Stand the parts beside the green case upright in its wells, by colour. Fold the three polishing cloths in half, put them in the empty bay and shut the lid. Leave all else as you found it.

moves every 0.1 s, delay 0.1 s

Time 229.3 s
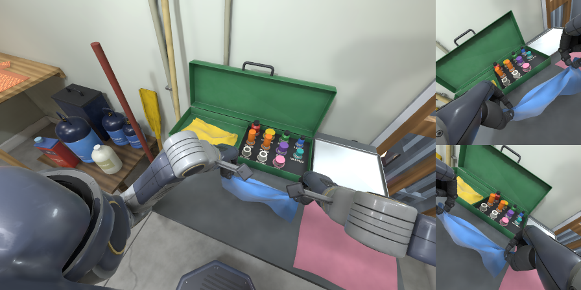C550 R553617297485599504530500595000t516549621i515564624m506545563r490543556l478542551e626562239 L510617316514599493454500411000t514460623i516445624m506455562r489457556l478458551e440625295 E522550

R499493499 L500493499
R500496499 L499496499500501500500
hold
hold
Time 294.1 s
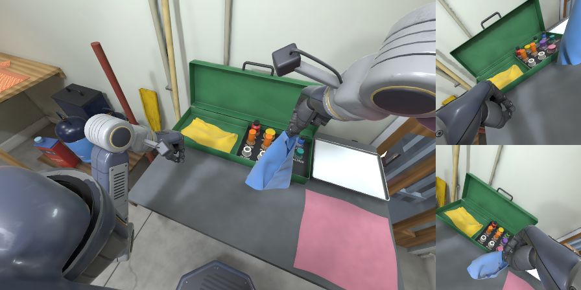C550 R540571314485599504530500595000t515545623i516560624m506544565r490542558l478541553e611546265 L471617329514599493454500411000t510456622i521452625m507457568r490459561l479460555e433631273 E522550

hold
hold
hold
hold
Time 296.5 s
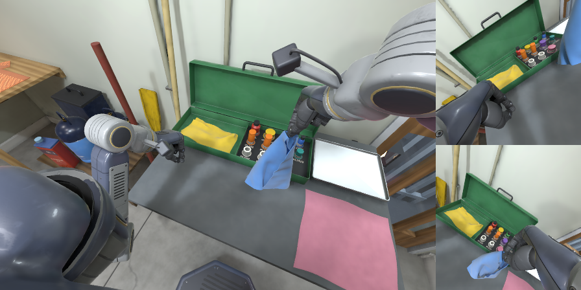C550 R540571314485599504530500595000t515545623i516560624m506544565r490542558l478541553e611546265 L471617329514599493454500411000t510456621i521452625m507457568r490459561l479460555e433631273 E522550

hold
hold
Li500499500
Lt502497499i500503499m500500501
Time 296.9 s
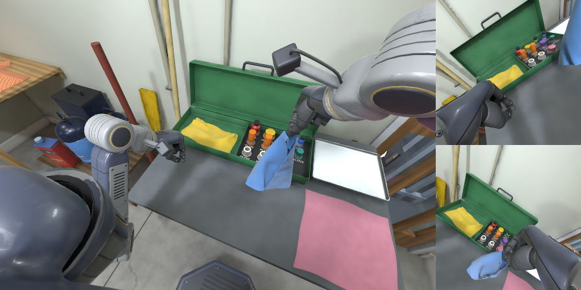C550 R540571314485599504530500595000t515545623i516560624m506544565r490542558l478541553e611546265 L471617329514599493454500411000t511456621i522450625m507457568r490459561l479460555e433631273 E522550

Lt502488495i501512495m500499500
Lt502493497i501507497m500500497r500500497l500500498
Lt501502501i497497501m500500497
Lt501505502i497494502m500500497r500499497l500499498
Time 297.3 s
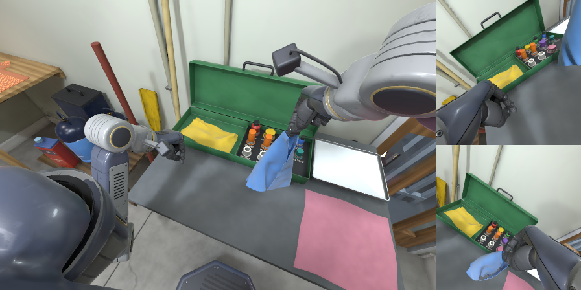C550 R540571314485599504530500595000t515545623i516560624m506544565r490542558l478541553e611546265 L471617329514599493454500411000t511450619i523455624m507456566r490459559l479460554e433631273 E522550

Lt501506503i497495502m500499500r500499499
Lm500500501r500499501l500500501
Lm500500502
Lt502503501m500500502r500500502
Lt502504501i501497501m500500502l500500501
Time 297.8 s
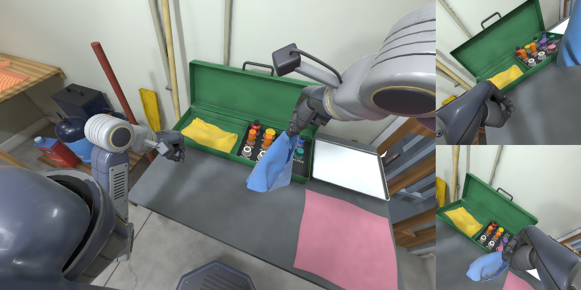C550 R540571314485599504530500595000t515545623i516560624m506544565r490542558l478541553e611546265 L471617329514599493454500411000t510453620i520452625m507456567r490458559l478460554e433631273 E522550

L501500498500501501500t502512502i501491502m500500503r500500502l500500502
L503500498501502501500t502522503i500481503m500501505
R500500499 L505499497502503502500t502523502i499477503m500500506r500500502l500500502
L507499495503505502500t501515501i498479501r500500502
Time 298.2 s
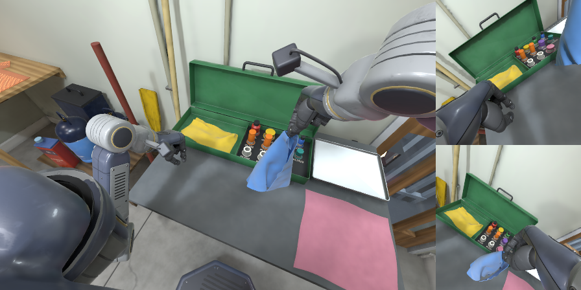C550 R540571314485599504530500595000t515545623i516560624m506544565r490542558l478541553e611546265 L472617329512599494452500412009t512472623i520439628m507457572r490458562l478460556e433631273 E522550

R500500500 L509500494504506503500t501506500i498486499l500500502
R500500500 L510500494504507504500t501501500i498494498r500500502
R501501500 L511500494504508504500t501499500i498501498l500500502
L511500494504508504500t501499501i498503499r500500502
